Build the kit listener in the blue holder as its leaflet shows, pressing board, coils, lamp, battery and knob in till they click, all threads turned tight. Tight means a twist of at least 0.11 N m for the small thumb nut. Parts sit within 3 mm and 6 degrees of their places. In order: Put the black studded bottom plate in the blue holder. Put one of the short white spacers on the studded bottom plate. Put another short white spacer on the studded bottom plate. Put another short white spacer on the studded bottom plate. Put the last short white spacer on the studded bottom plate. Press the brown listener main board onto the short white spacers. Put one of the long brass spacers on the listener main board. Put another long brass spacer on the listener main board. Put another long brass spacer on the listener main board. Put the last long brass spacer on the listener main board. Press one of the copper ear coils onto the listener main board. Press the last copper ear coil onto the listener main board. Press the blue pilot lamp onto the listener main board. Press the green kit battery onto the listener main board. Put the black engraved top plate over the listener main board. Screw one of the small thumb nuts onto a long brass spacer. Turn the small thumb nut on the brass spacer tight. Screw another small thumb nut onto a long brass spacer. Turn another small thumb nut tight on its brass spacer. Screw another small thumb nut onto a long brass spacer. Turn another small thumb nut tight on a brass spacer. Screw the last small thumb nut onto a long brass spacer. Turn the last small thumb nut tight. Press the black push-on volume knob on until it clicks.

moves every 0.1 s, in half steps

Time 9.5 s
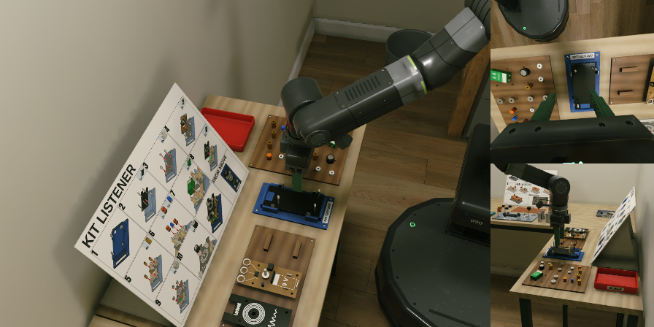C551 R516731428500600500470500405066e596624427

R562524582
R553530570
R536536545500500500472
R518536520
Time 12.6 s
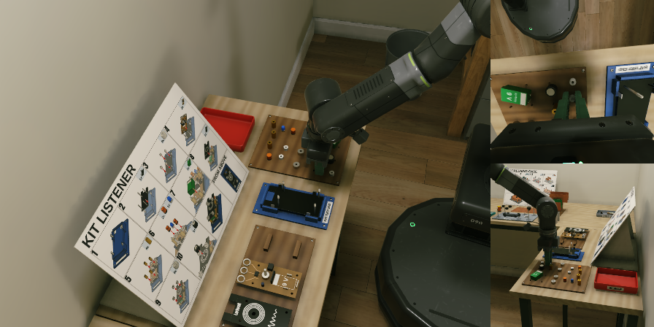C551 R527748444500600500470500405011e593625433

R501462498
R494440493
R485430485
R460444466
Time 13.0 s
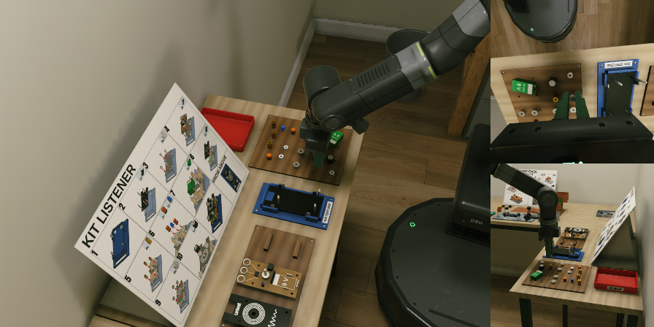C551 R526738442500600500470500405011e599622433

R436468450
R425488441
R430498443
R447500454
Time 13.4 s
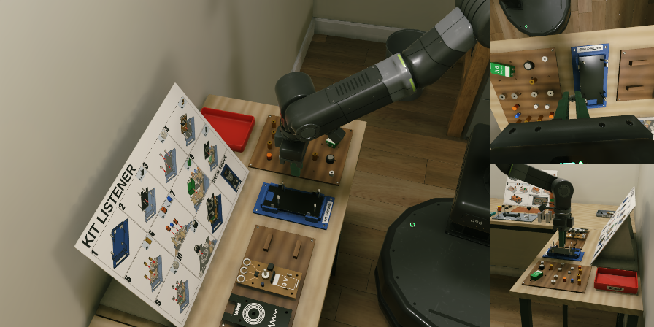C551 R512732432501600500470500405011e591627428

R465498470
R484498487
hold
R502500501
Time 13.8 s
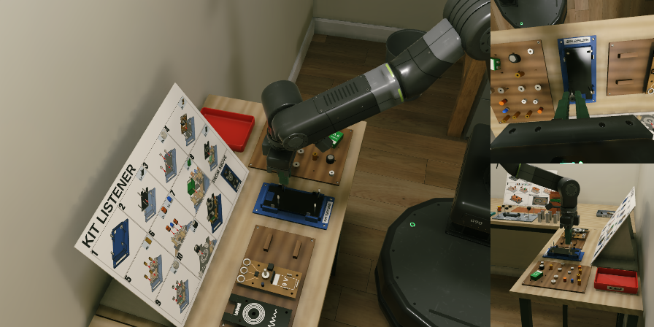C551 R506732426500600500470500405011e587630426

hold
hold
hold
R502504501
R502510501
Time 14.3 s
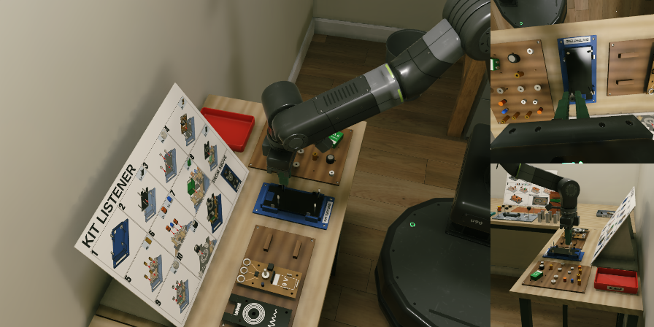C551 R505733426500600500470500405011e587630426

R502512501
R502514501
R502528501
R502540501
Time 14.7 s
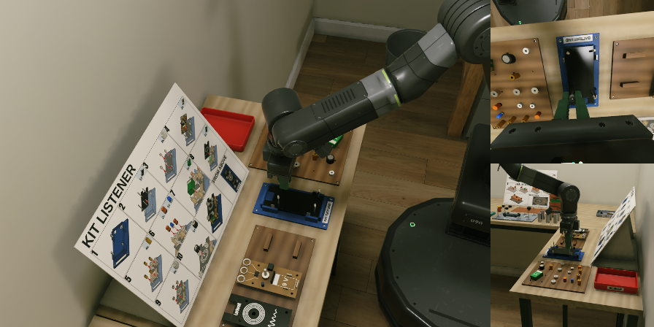C551 R505737426500600500470500405011e585631425

R503538499
R503530499
R502516501
R502504501
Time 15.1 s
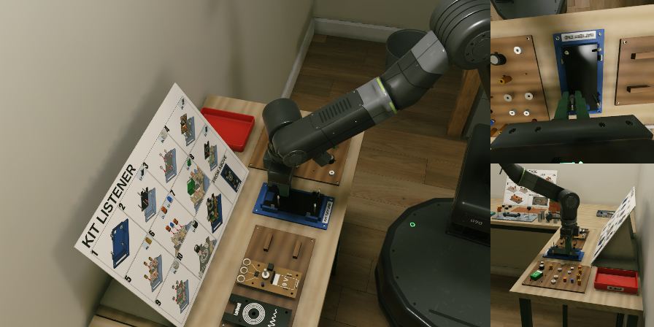C551 R505744426500600500470500405011e582634425

hold
hold
R502500501500500500510
R502500501500500500506
hold
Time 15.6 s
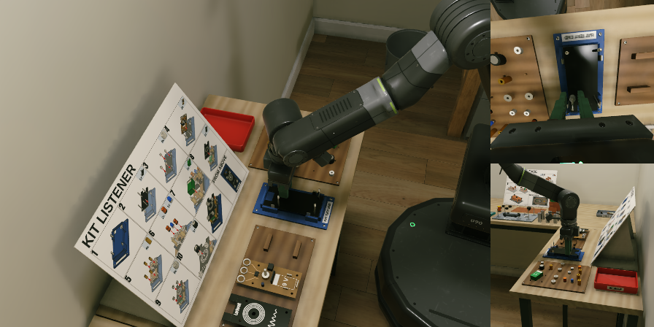C551 R506744426500600500470500405020e582634425

hold
hold
hold
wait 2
R502482501
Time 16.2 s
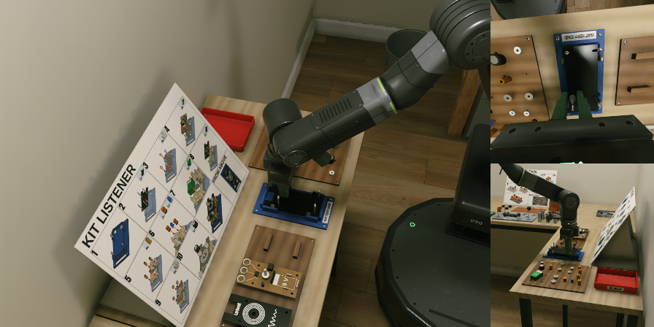C551 R506744426500600500470500405017e582634425

R502462501
R502442501
R503434508
R502450531
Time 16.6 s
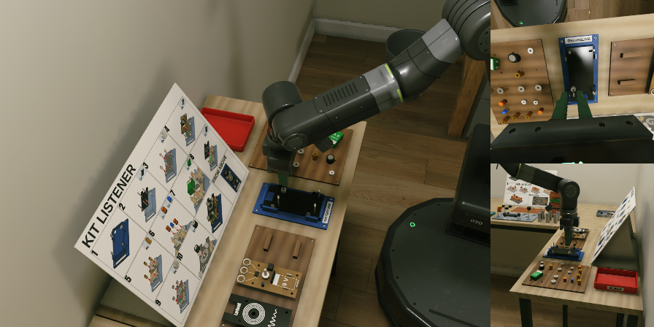C551 R506732428500600500470500405017e587630426

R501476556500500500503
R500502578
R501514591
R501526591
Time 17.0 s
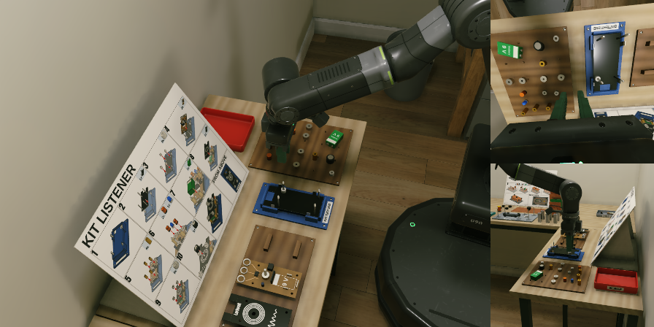C551 R505733446500600499470499405020e586630433

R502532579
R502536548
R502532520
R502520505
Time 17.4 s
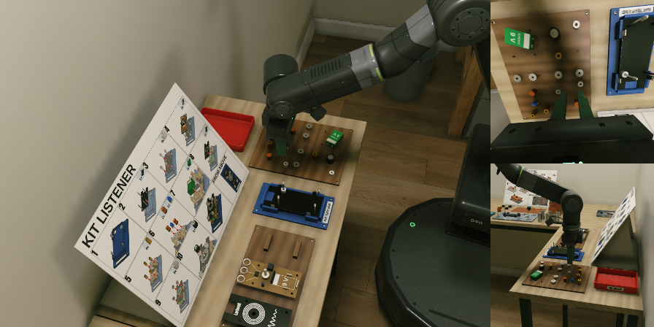C551 R505740455500600499470500405020e583632438

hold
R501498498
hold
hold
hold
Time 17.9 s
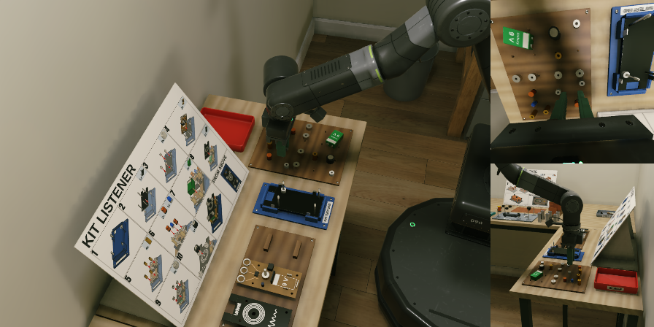C551 R505741455500600500470500405020e582633438

R507498514
R515498528
R519498534
R517500531
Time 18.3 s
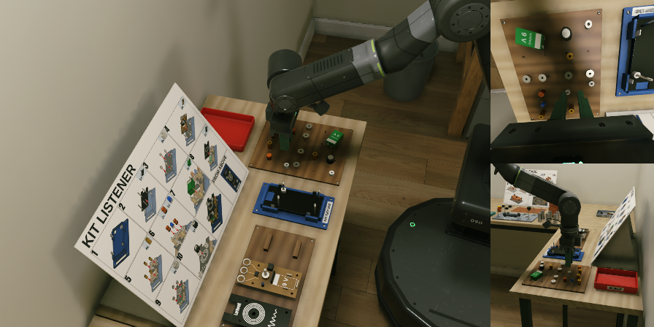C551 R508741460500600500470500405020e583632440

R511500520
R504498506
hold
hold
hold
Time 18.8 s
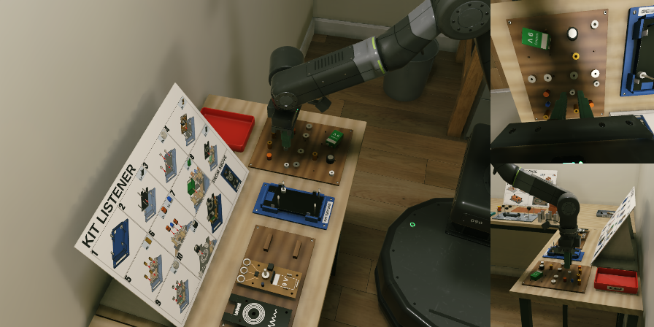C551 R509741462500600500470500405020e584632441

R503514499
R503530499
R501534498
R501528498
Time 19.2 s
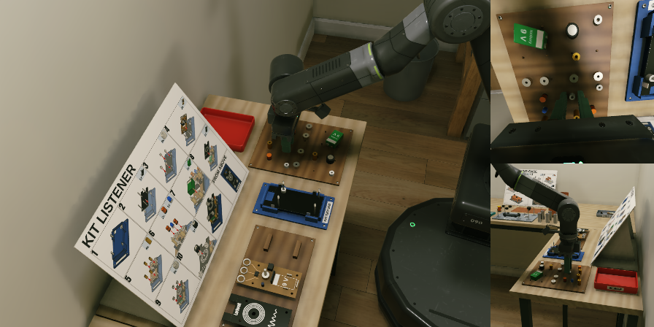C551 R509746462500600500470500405020e581633441

R502514501
R502504501
hold
R503498499500500500480
hold
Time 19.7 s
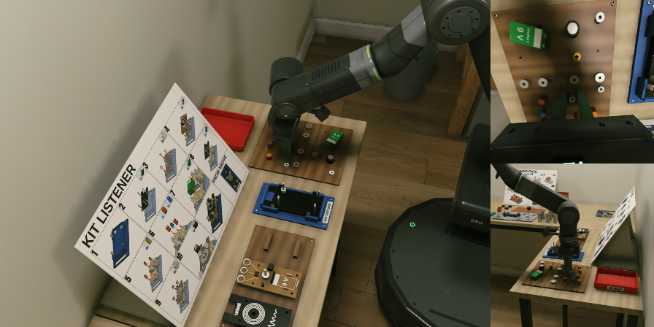C551 R509748462500600500470500405020e581634441

hold
hold
hold
hold
R500480500
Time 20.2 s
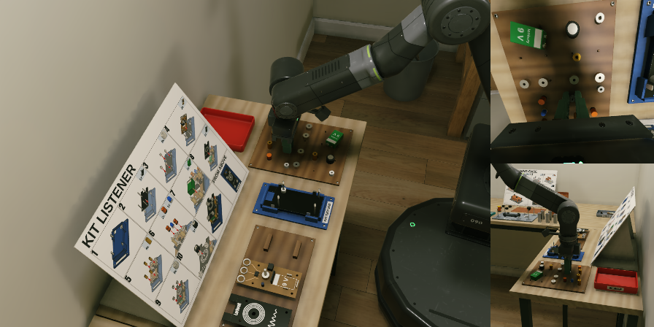C551 R509747462500600500470500405011e581634441

R501458498
R500434485
R497424464
R494446430
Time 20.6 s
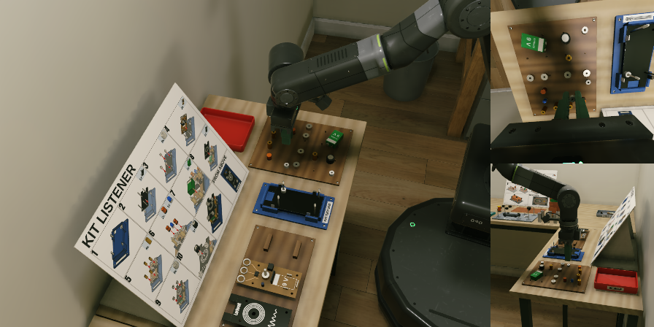C551 R508735458500600500470500405011e586630440

R488476402
R486492388
R486496386
R488500387
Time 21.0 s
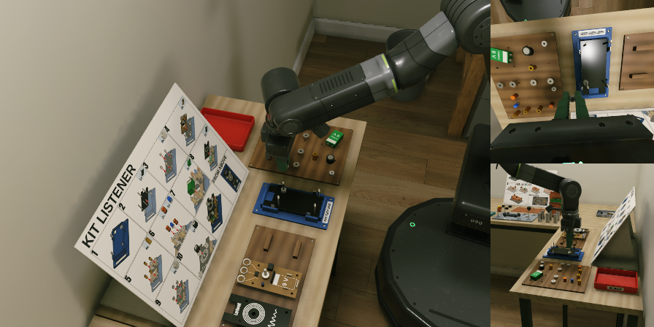C551 R505732435500600500470500405011e587630429

R490500394
R490500418
R494498446
R497498475
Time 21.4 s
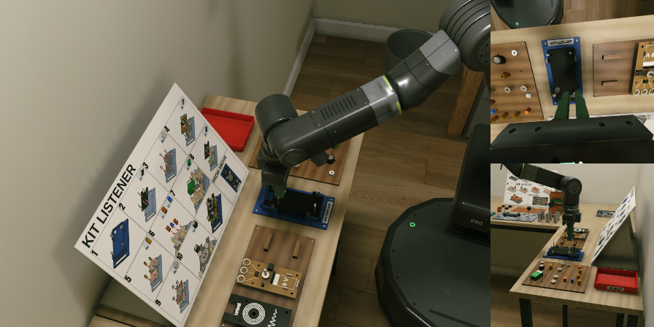C551 R502732416500600500470500405011e585632421

hold
hold
R504498502
hold
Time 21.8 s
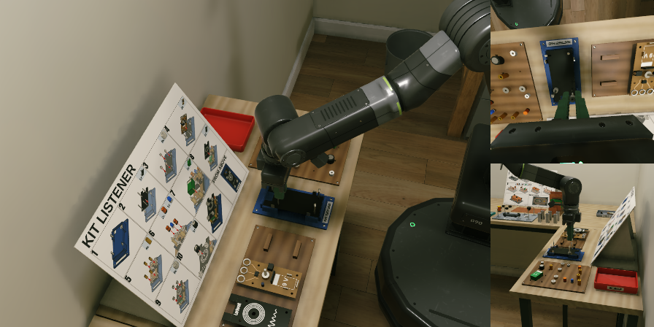C551 R503732416500600500470500405011e585632421

hold
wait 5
R502504501
R502510501
R502512501
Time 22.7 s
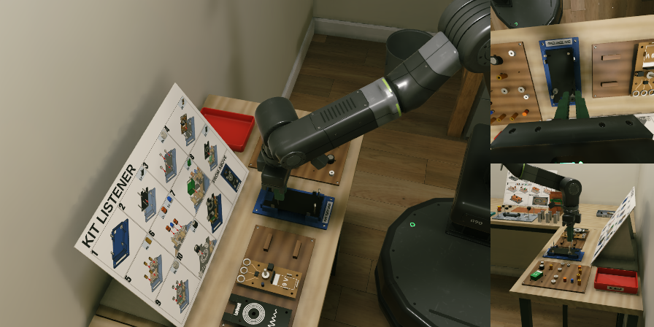C551 R503734416500600500470500405011e585632421

R502514501
R502526501
R502540501
R502540501
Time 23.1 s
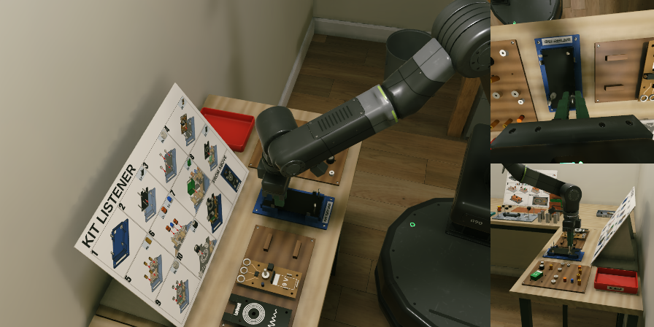C551 R502739416500600500470500405011e582634420

R504532500
R504516500
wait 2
R502498501500500500510
R502498501500500500507
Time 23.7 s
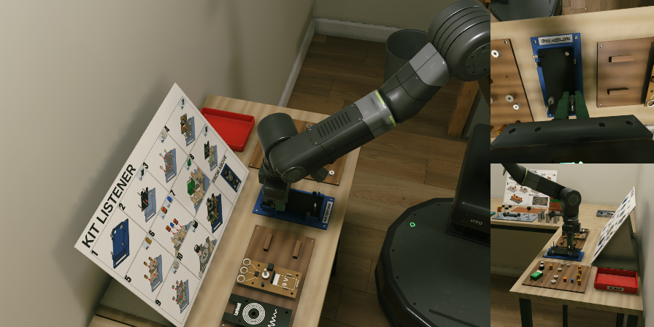C551 R503744416500600500470500405011e581636420

hold
hold
hold
hold
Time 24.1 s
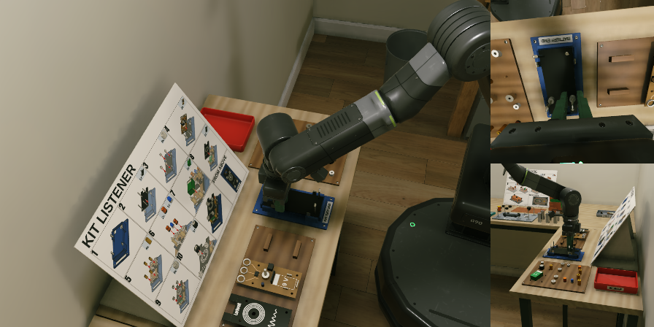C551 R503744416500600500470500405018e581636420

hold
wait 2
R502482501
R502464501
R504442502
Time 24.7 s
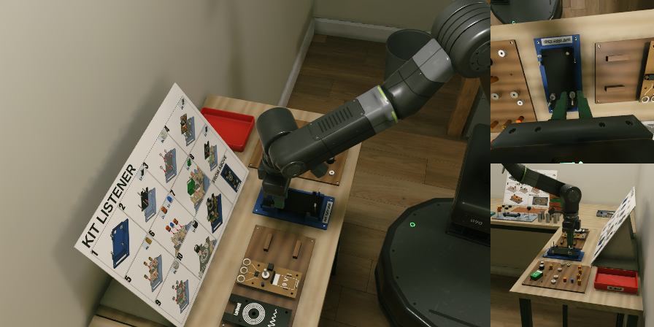C551 R503740416500600500470500405018e582634420

R510432506
R528448520
R550476536
R568498550
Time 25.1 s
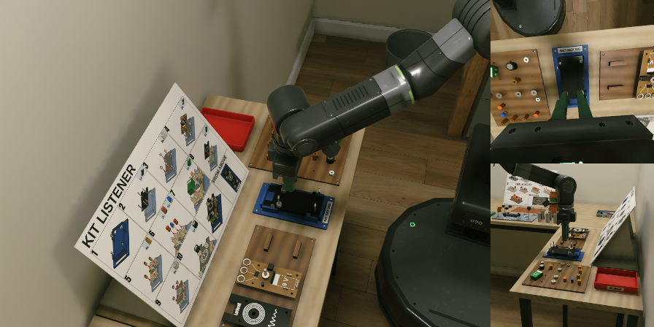C551 R508730421500600500470500405018e590628424

R580508557
R585512561
R584514558
R577520554
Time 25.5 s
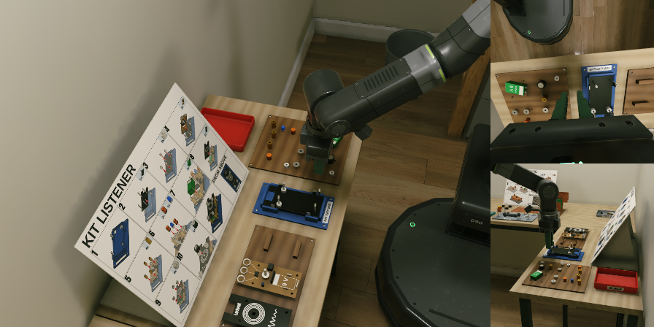C551 R528734435500600499470499405018e602621430

R565526546
R542532530
R519532512
R506520502
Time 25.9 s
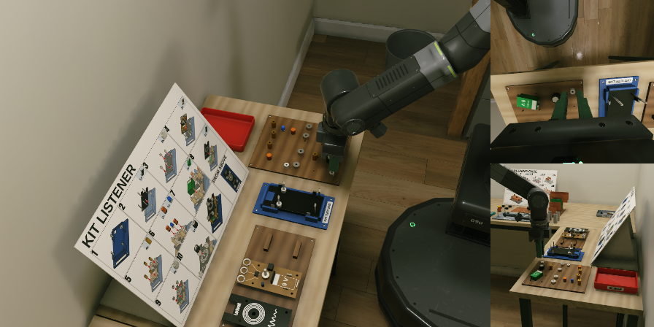C551 R535740440500600499470500405018e604620432

R503506499
hold
hold
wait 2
R500514500
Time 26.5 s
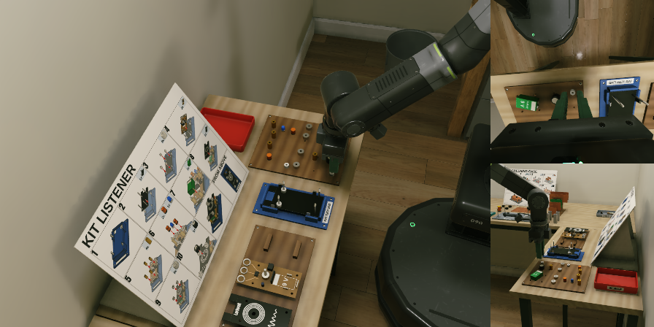C551 R535741440500600500470500405018e604620432

R500530500
R501534498
R503528499
hold
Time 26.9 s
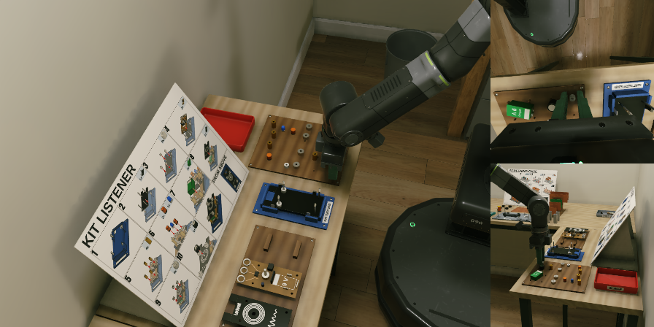C551 R535748440501600500470500405018e599622431

R502502501
hold
R503500499500500500482
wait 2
R500498500
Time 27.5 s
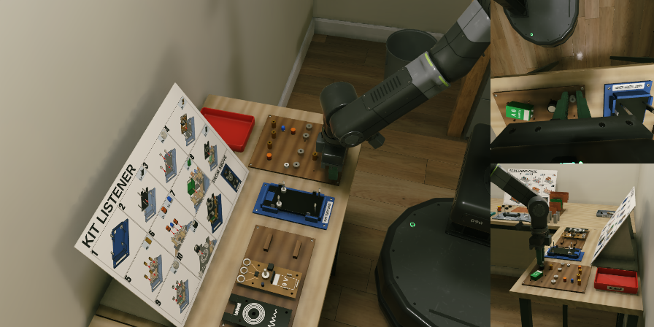C551 R535748440501600500470500405014e599622431

hold
hold
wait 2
R502478501
R501454498
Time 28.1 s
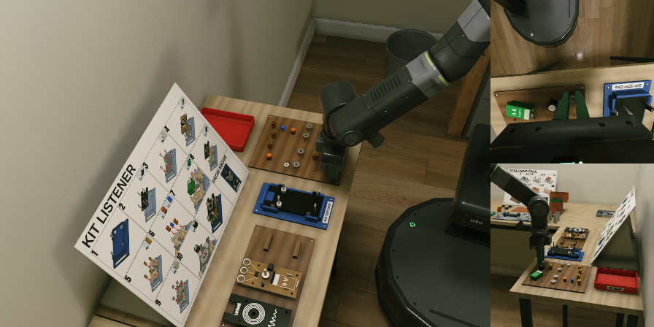C551 R535746440501600500470500405011e600622432

R494434482
R487428464
R472448437
R462476415
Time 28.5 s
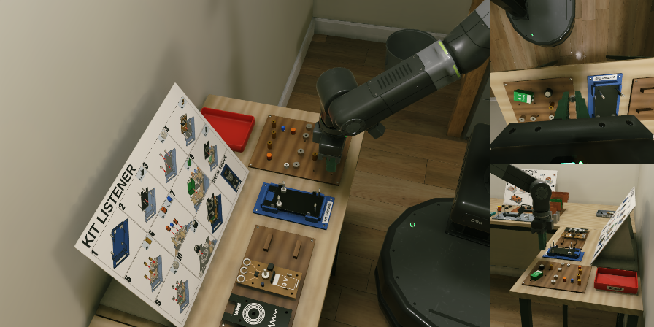C551 R533733435500600500470500405011e606619430

R466494421500500500500
R477498445
R491500475499500502500
R499500493
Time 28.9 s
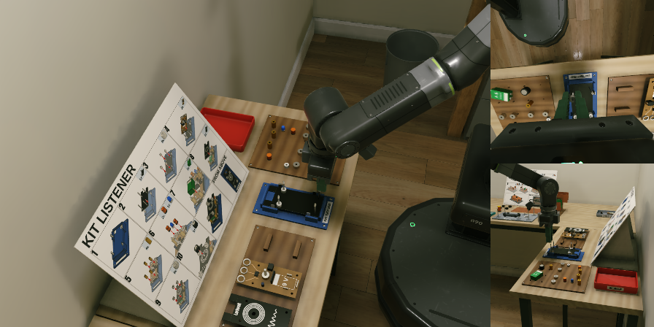C551 R526732420500600500470500405011e602621424

hold
hold
hold
R502504501
R502510501
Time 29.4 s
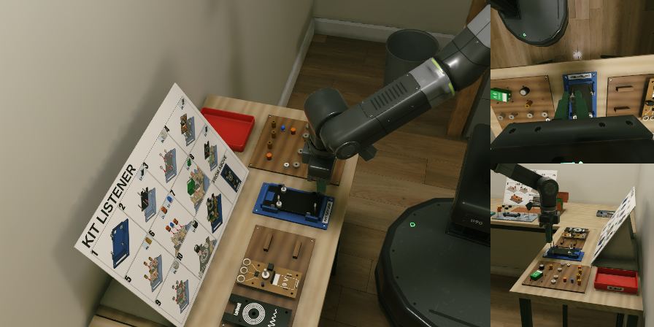C551 R526733420500600500470500405011e602621424

R502512501
R503516499
R503528499
R502540501
